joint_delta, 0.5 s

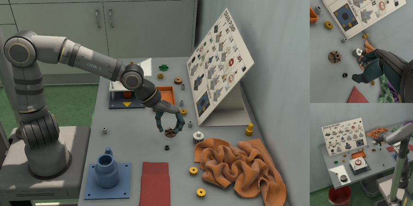R joints 62 -15 63 120 1 29 -2, 468 7 77, 1 -23 -97, 100 1 0, 35, tips 13 16 104, 18 63 105, 3 63 105. Torso joints 374. Base. Camera 410 -754 809, 1 77 -63, 100 -3 -1

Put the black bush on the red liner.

R329586243520771505139493t501504500i500495500m500495500 B500500500
